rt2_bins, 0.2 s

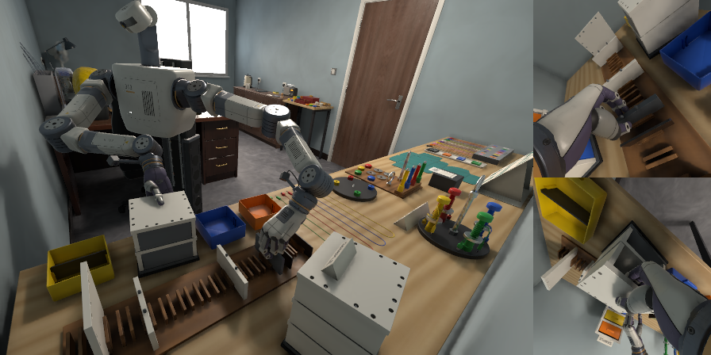R 487 330 926, 65 76 3, 3 1 -100, 5, tips 11 38 125, 22 58 126, 4 57 127, -12 68 122, -28 71 109. L 461 659 849, 0 0 -100, -78 62 0, 17, tips 15 -31 125, 23 -63 125, 6 -63 126, -10 -40 66, -21 -39 59. Base. Camera 956 738 1314, -87 -21 -44, -27 96 8

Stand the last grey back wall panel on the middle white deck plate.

0 128 128 128 128 128 128 255 128 128 128 128 128 128 128 128 128 128 128 128 128 128 128 128 128 128 128 128 128 242 128 123 128 126 133 128 126 133 128 128 128 128 128 128 128 128 128 128
